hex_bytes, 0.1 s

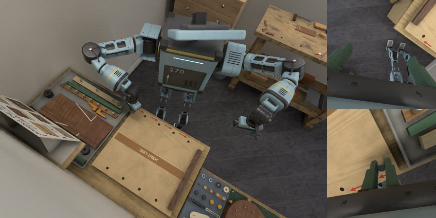R -109 1151 594, -8 99 -8, -70 0 72, 15. L 502 946 390, 0 100 0, -98 0 18, 110. Base. Camera 1267, 8 88 47, 100 -9 0

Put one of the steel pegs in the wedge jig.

717747814800800800FFF800800800800800800000800800800
